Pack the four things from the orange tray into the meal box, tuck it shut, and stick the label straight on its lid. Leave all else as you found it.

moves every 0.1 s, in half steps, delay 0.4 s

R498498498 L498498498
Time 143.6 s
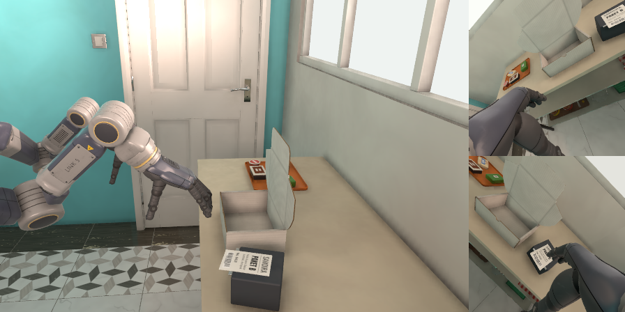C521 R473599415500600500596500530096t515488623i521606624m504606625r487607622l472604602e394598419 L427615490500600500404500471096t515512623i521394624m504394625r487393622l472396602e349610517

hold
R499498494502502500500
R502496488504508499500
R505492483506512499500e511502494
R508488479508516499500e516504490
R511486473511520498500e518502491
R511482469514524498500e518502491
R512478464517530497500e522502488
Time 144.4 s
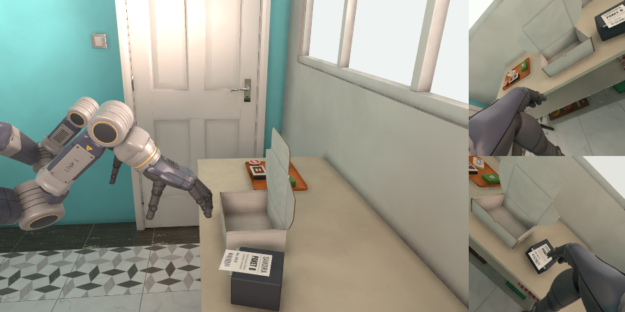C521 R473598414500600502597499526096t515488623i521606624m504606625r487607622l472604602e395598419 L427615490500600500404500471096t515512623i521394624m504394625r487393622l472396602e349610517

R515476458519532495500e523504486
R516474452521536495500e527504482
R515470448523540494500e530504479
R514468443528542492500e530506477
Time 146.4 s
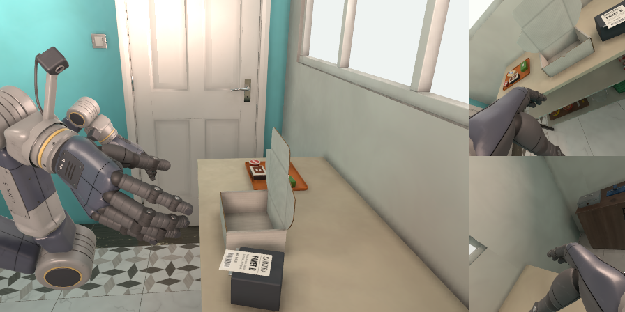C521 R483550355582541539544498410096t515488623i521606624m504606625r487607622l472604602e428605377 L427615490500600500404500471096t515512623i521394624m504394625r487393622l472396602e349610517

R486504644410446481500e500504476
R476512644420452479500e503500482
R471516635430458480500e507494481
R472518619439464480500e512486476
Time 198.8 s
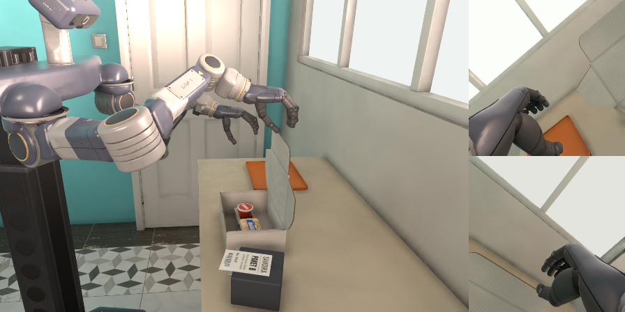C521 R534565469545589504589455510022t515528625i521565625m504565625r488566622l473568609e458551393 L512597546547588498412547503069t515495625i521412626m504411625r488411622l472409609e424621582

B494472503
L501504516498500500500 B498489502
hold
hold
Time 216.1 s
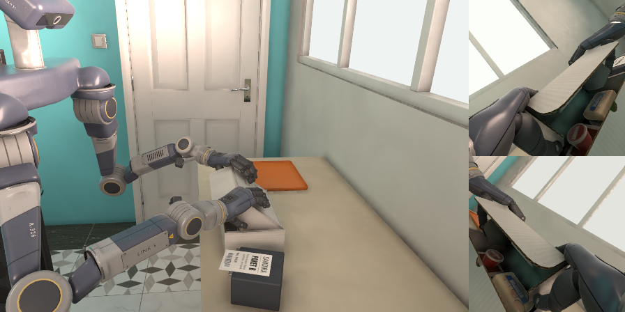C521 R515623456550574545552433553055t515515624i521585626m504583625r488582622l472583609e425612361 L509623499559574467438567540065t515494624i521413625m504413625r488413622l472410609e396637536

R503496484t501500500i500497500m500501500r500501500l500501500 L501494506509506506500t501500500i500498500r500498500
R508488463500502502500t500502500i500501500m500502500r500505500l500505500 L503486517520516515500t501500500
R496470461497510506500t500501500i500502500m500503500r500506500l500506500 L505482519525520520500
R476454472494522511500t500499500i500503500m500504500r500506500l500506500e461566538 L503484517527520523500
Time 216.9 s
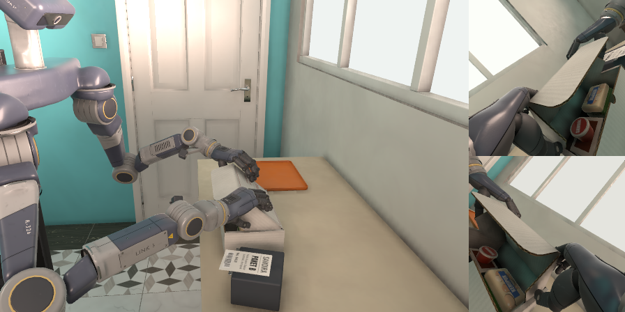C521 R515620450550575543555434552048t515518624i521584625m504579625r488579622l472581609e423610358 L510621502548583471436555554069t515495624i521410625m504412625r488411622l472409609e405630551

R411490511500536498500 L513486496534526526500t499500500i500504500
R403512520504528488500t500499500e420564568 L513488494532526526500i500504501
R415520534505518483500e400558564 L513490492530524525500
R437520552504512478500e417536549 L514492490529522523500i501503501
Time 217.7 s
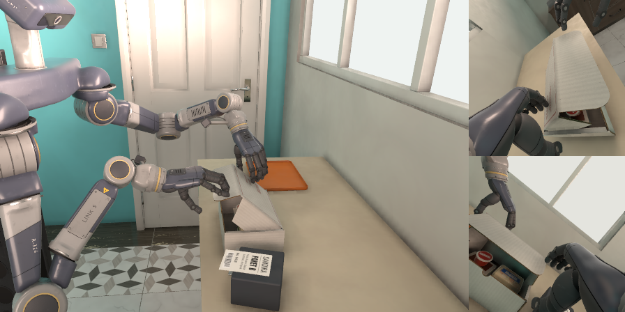C521 R487609450559579514577439518068t515506624i521589625m504588625r488589622l473588610e406635385 L514616505506600506453498588068t515495624i520412625m504412625r488411622l472409609e442593566

R495512566503498480500e467510549 L507504483511508508500i502497500
R495510564506498479500 L508504479509506506500i501496500
R495510556505500481500 L507504473508504503500i501495500
R494510546503500484500 L507506473506504503500i501494499
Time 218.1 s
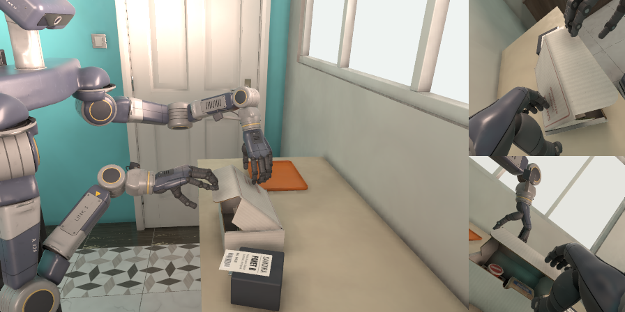C521 R482613464572568515567427513068t515505624i521589625m504588625r488589622l473588610e398638392 L517615503495598522466478591066t515495624i521416626m504412625r488411622l472409609e453583558

R495506528 L503504480
R499502508501498496500 Li501494499
hold
hold
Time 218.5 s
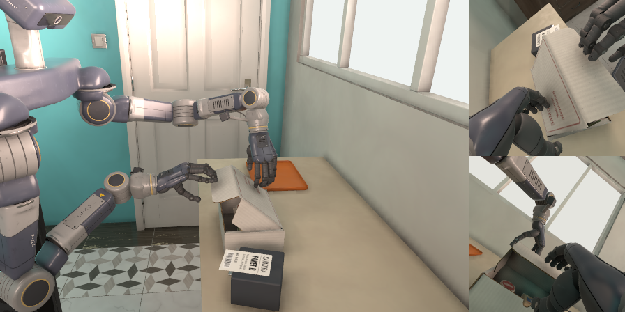C521 R482615479581556518555417511068t515505624i521589625m504588625r488589622l473588610e385640406 L519615499492595529471470591067t515495624i521414626m504412625r488411622l472409609e459579552

hold
Li500497500
Li500497501
R497498495
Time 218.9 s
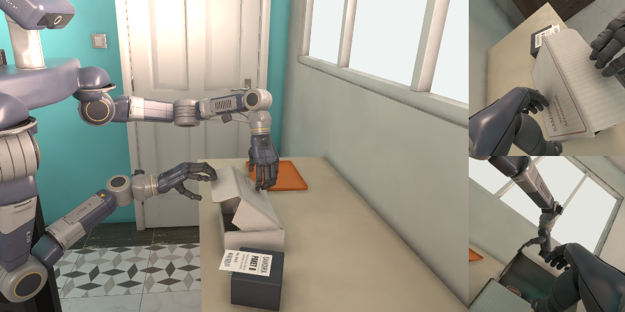C521 R482616483583553519551415512068t515505624i521589625m504588625r488589622l473588610e381640411 L520615497491595530473469591069t515495624i521411625m504412625r488411622l472409609e460578549

Li501498500
R499498496 Li501499500
hold
hold
R498506498
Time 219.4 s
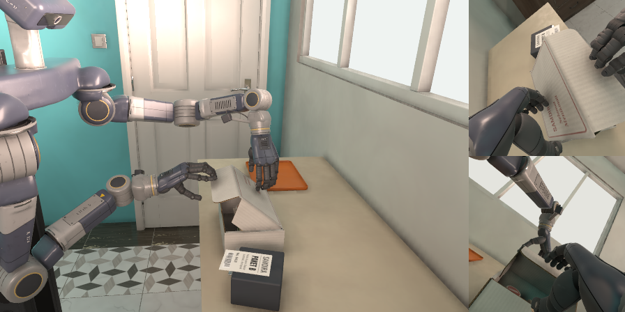C521 R482616482583553519551415511068t515505624i521589625m504588625r488589622l473588610e381640410 L520615497491595529473469591069t515495624i521410626m504412625r488411622l472409609e460578550

R500512498 L496502499i501499500
R504518499
R506522499
R510526500m500501501
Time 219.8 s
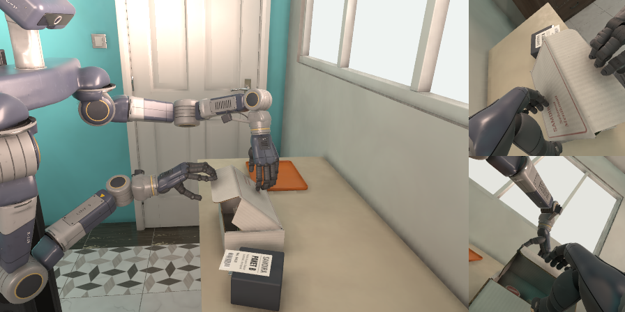C521 R482616482583553519551415511068t515505624i521589625m504588625r488589622l473588610e382640410 L520615497491595529473469591069t515495624i521411626m504412625r488411622l472409609e460578550

R514528500
R520528501 L496504499i501500499
R522526502 L494504499
R522520502 L494504499
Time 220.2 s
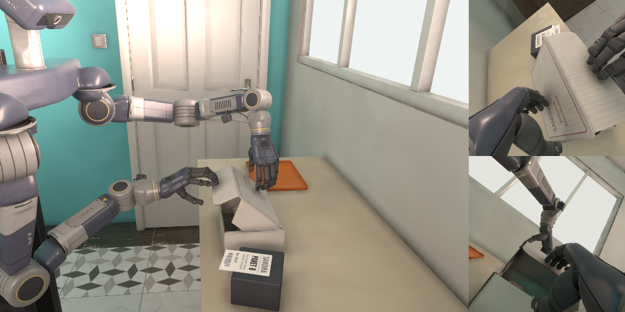C521 R483620482583552519551415511068t515505624i521589625m504588625r488589622l473588610e384640408 L520615497491595529472469591069t515495624i521411626m504412625r488411622l472409609e460578550

R520516501 Li502501500
R516516501 L494504499i502501501
R512516500 L492506499
R504520499 L488510498
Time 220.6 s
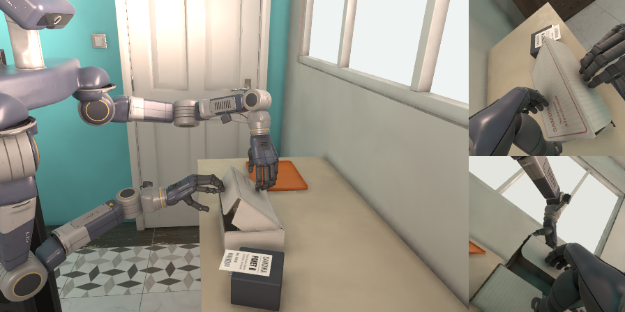C521 R488626483583552518551415511068t515505624i521589625m504589625r488589622l473588610e380640414 L519615496491595529472469591069t515495624i520410625m504412625r488411622l472409609e460579550

R498528498 L486514498
R494526497 L486516498i502501500e495504507
R494520497r499500500 L488514498
R494514497m499502500 L490512498
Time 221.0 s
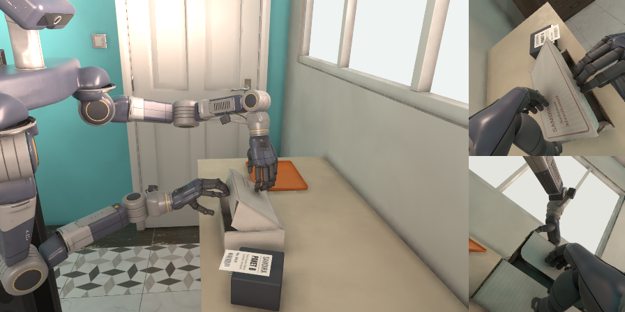C521 R491629483583552519551415511068t515505624i521589625m504588625r488589622l473588610e380639416 L519616496491595529472469591069t515495624i521411625m504412625r488411622l472409609e460579550

R494510497 L490512498i503501501
R494506497m499503500r500501500
hold
Rm500504500
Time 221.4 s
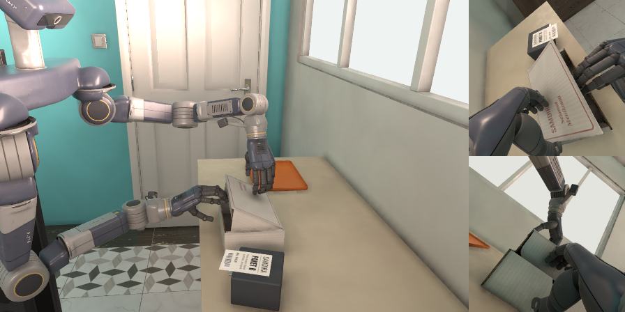C521 R490635483583552519551415511067t515505624i521588625m504587625r488589622l473588610e382640412 L517619496492595529472470591068t515495624i520411625m504412625r488411622l472409609e459580552

hold
R496496497500502500500t500506500i500496500m500497500r500496500l500499500
R477490494t500513500i500488500m500488500r500488500l500491500
R460482487500502500500t500513500i500488500m500488500r500488500e572498419
R462474461500512500500t500511500i500488500m500488500r500488500 L492508499
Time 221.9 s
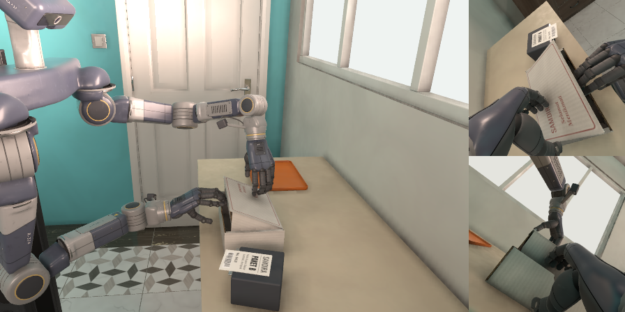C521 R489636483583553519551415511067t515505624i521588625m504587625r487588622l473588610e383640410 L517619496492595529472470591068t515495624i520412626m504412625r488411622l472409609e458581552

R471472432500526502500t500508500i500495500m500495500r500495500l499493499 L490512498i502500499
R486470413500534502500t500502500i500495500m500495500r500495500l499498499 L490514500
R496466402500538502500t500502500i500497500r500497500l500497500 L490516500
R499466396499536504500t500502500m500499500r500497500l500497500e509492471 L490518498i501499500
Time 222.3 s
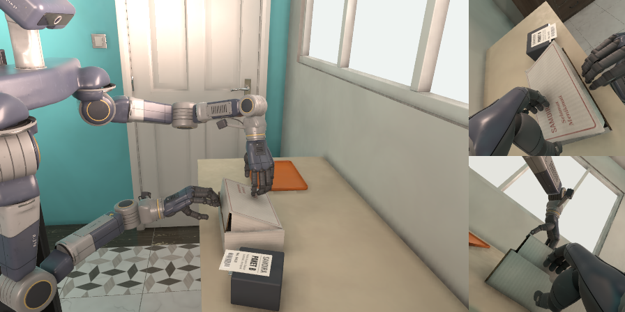C521 R484634481584552517551415510044t515517624i521577625m504576625r487577622l473579610e391640401 L516619496492595529472470591068t515495624i522412626m504412625r488411622l472409609e458581552

R500468392500530510500t501517496i500491498m500496499e509488461 L492520499
R496470390501522516500t500503500i500498500m500499500 L494518501
R492474389503514521500t501512497i500493498m500496499 L494516501i500499500
R489478397504506523500t499493502i500504501m500502501 L494514499
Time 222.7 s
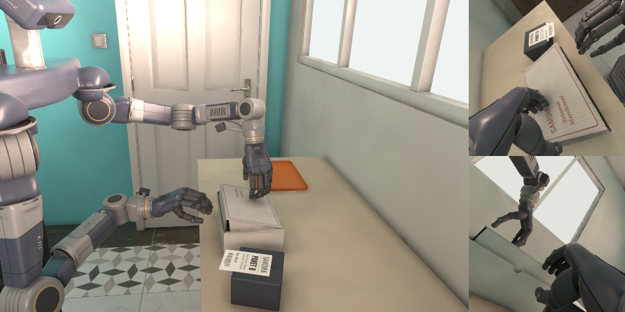C521 R482627461585553496553415496033t515522624i521570625m504570625r487571622l472575609e400638391 L515622496491595529472470591068t515495624i522412625m504412625r488411622l472409609e457583553

R487480411504500525500 L496512499i500499501
R487486433503498521500 L496510501i500498501
R491490454502498514500
R496494477 Li500497500
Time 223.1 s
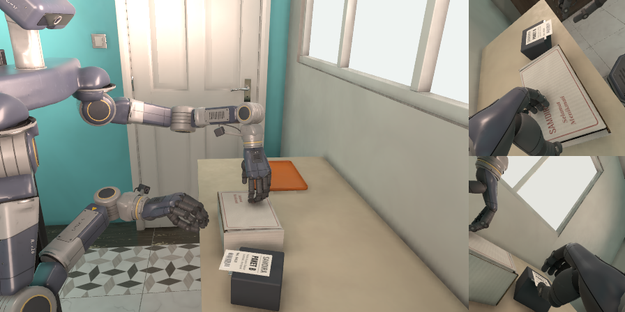C521 R481622436576564485562423487018t516533622i521564624m504567624r487570622l472572609e403632377 L514626496491595529472470591068t515495624i522412625m504412625r488411622l472409609e457585553

Rt500499500 L498504502m500499500
R500500502500500500500 L497482504i500497500
L501458508i500496500
L510440526i500500499
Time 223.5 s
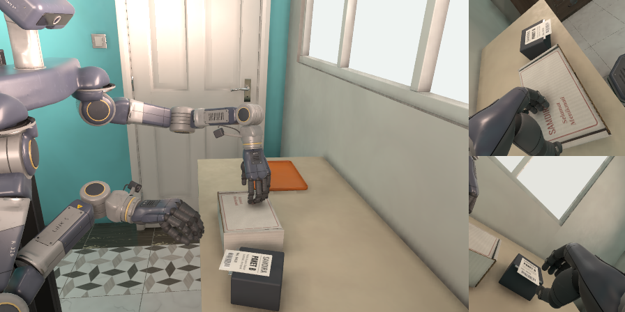C521 R479619423566574488573433486029t515525624i521569625m504569625r487570622l472572609e401623362 L514626496492595529472470591067t515495624i521413626m504412625r488411622l472409609e456586553

L515436543e505458509
Re493502503 L517448545i500502500
L514464537
L507482519
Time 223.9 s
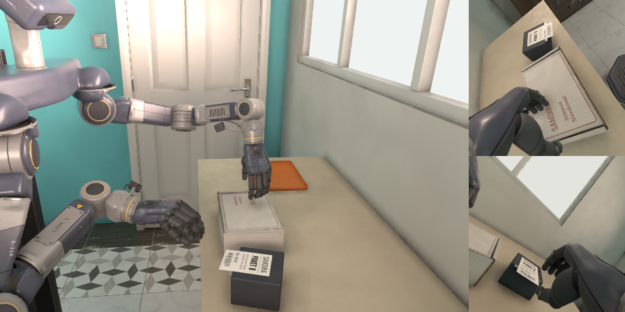C521 R479619423566574488573433486030t515525624i521569625m504569625r487570622l472572609e401623361 L515620497491595529473469591069t515495624i521410626m504411625r488411622l472409609e457583553

L501494506
hold
hold
hold
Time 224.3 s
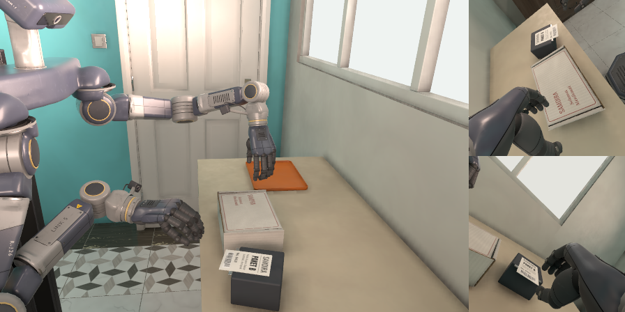C521 R479619423566574488573433486030t515525624i521569625m504569625r487570622l472572609e400623362 L518610506491595529473469591069t515495624i521412625m504411625r488411622l472409609e457576555

hold
hold
R498500502
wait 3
R511516498498500489500
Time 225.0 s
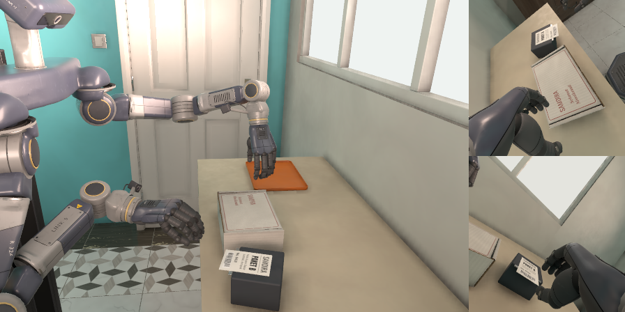C521 R479619423566574488573433486030t515525624i521569625m504569625r487570622l472572609e400623362 L519610506491595530473469591068t515495624i521412625m504411625r488411622l472409609e457576555

R523532498497500481500
R531544495496500475500
R535548496494500473500
R537542496496500477500
R537530496497500481500
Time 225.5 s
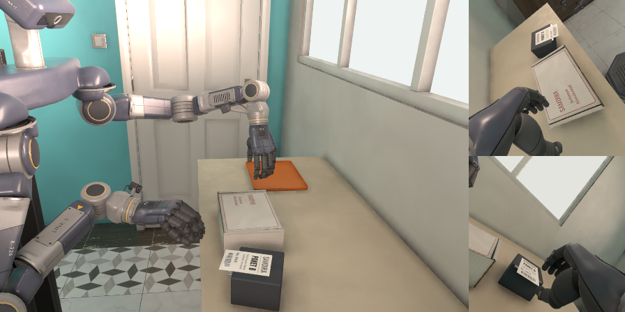C521 R480621423569572487571430487030t515525624i521569625m504569625r487570622l472572609e400622361 L518610506491595530473469591068t515495624i521412625m504411625r488411622l472409609e457576555

R536518494498500488500
R534508493
R530502493
R525500494
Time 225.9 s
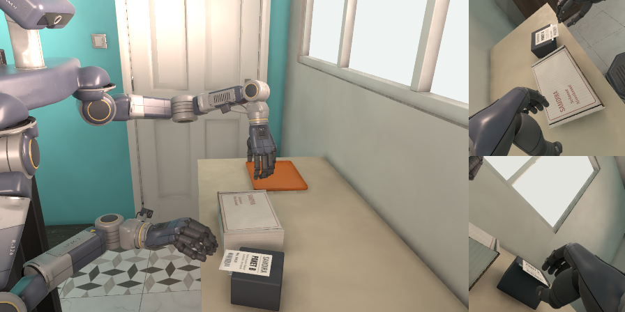C521 R489630422580557485557418490030t515525624i521569625m504570625r487570622l472572609e401621360 L519610506491595530473469591068t515495624i521412625m504411625r488411622l472409609e457576555

hold
R502500500
hold
hold
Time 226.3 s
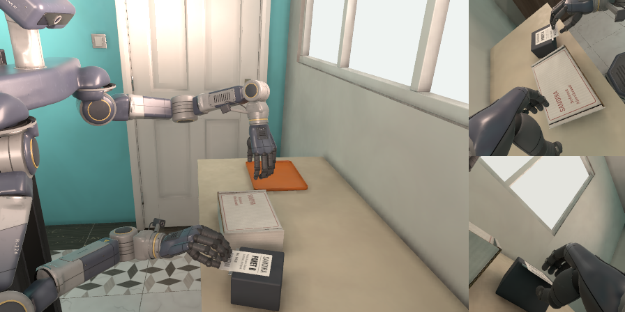C521 R497633421583553484552415490030t515525624i521569625m504570625r487570622l472572609e404622361 L519610506491595530473469591068t515495624i521412625m504411625r488411622l472409609e457576555

Rt500504500i500496500m500495500r500496500l500496500
Rt500505500i500495500r500495500l500495500
Rt500505500i500495500m500494500r500495500l500495500
Rt500505500i500495500m500494500r500495500l500495500
Rt500504500i500495500m500494500r500495500l500495500
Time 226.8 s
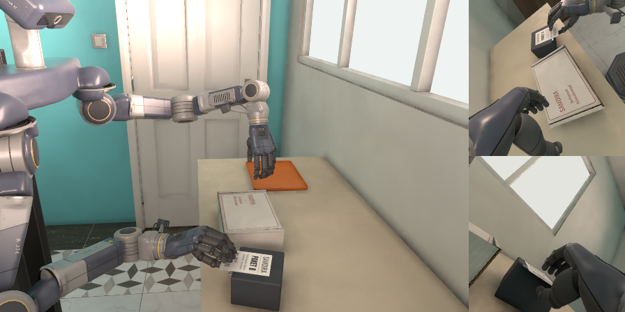C521 R499633421583553485552415490030t515525624i521569625m504569626r487570622l472572609e404622362 L519610506491595530473469591068t515495624i521412625m504411625r488411622l472409609e457576555

Rt500504500i500495500m500494500r500495500l500495500
Rt500504500i500494500m500494500r500495500l500494500
Rt500505500i500494500m500494500r500495500l500494500
Rt500505500i500494500m500494500r500495500l501494500
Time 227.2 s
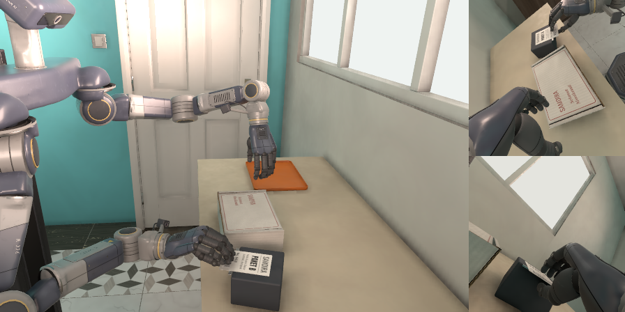C521 R499633421583553485552415490016t515531624i521562626m504562626r487563622l472565609e404622362 L519610506491595530473469591068t515495624i521412625m504411625r488411622l472409609e457576555

Rt500505500i500494500r500494500l501494500
Rt500503499i500498499m500498499r500492500l500493500
R498500498t501510496i499495497m501496497
Rt502516494i499492496m501494497
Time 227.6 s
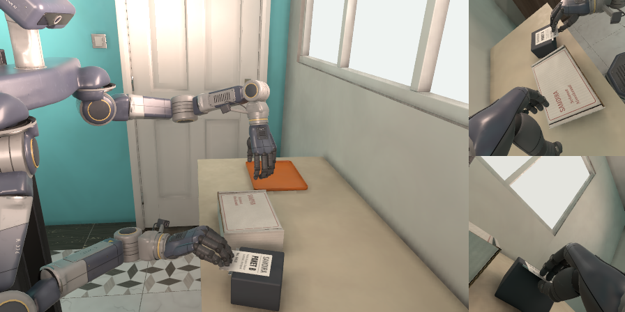C521 R499633421583553485552415490004t515536625i521555626m504555626r487557622l472558609e404622362 L519610506491595530473469591068t515495624i521412625m504411625r488411622l472409609e457576555

Rt502517493i499492495m500495497r501496498
R500500498t502516494i499491496m500494497r501495498l501499500
R502486498
R504468499r501495498
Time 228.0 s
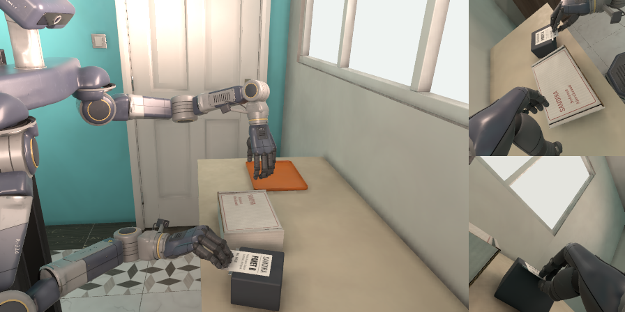C521 R499632420584553485552415491000t515537624i521553626m504553626r487550623l472550609e404622362 L518610506491595530473469591068t515495624i521412625m504411625r488411622l472409609e457576555

R509452497t501514495i500493497
R511444498
R511438498
R510436504
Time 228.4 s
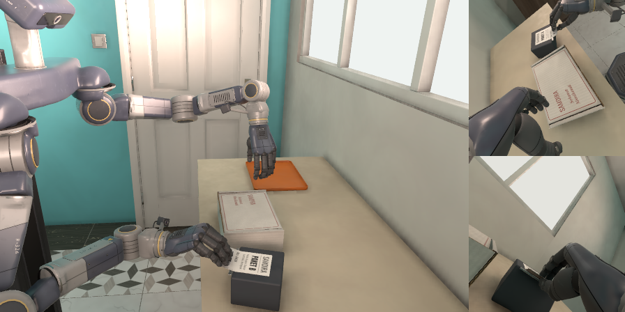C521 R499630420583553484552415491000t515540623i520551625m504551625r487550622l473549609e404622362 L518610506491595530473469591068t515495624i521412625m504411625r488411622l472409609e457576555

R511446532500494498500
R509460564500488498500
R508474588500484498500
R505484602500482500500e557512550
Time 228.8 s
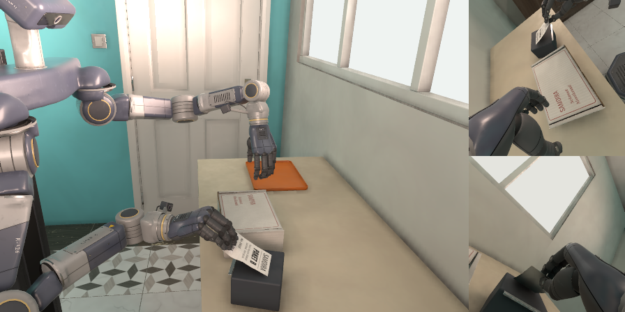C521 R502618420583553484552415490000t515541623i521552625m504552625r488546621l473549609e406622362 L519610506491595530473469591068t515495624i521412625m504411625r488411622l472409609e457576555

R504488608500480500500e562504551
R505488606500480498500e560500553
R503488602500480498500e556494552
R501488593500482498500e551488547
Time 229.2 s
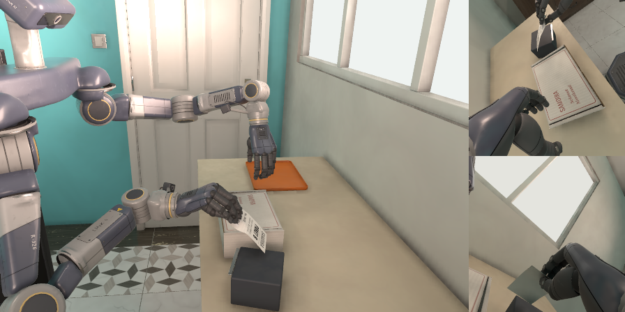C521 R505610436585553493553415495000t515541623i521552625m504552625r488546621l473549609e414625369 L519610506491595530473469591068t515495624i521412625m504411625r488411622l472409609e457576555

R500490571500486498500e540488537
R500494547500490500500t500512496i499491497e526492525
R498496522e514494513
hold
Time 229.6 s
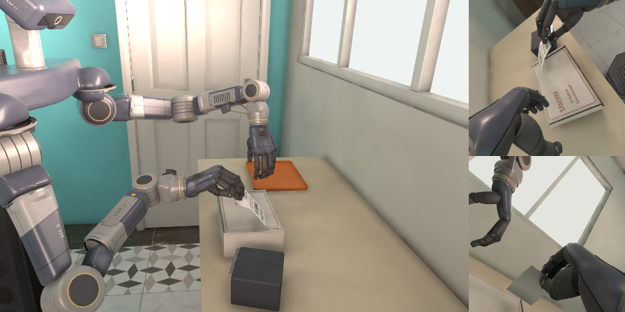C521 R506607462585553506553415504000t515541623i521552625m504552625r488546621l473549609e430624384 L519610506491595530473469591068t515495624i521412625m504411625r488411622l472409609e457576555

hold
hold
hold
hold
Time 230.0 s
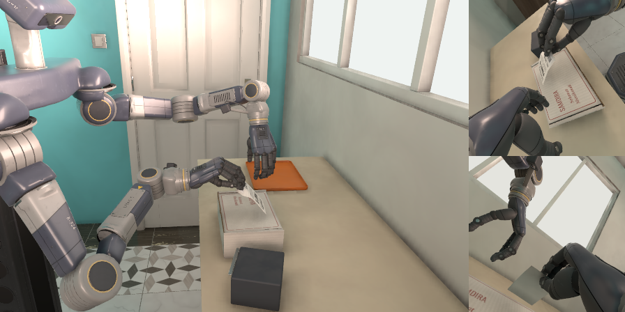C521 R507607469584553509553415506000t515541623i521552625m504552625r488546621l473549609e433623387 L519610506491595530473469591068t515495624i521412625m504411625r488411622l472409609e457576555

R512510500498496500500 L499502482
R524522502496492499500 L500506462
R522526500 L502510452
R514526498498496498500 L502510450
R500528500 L502510450
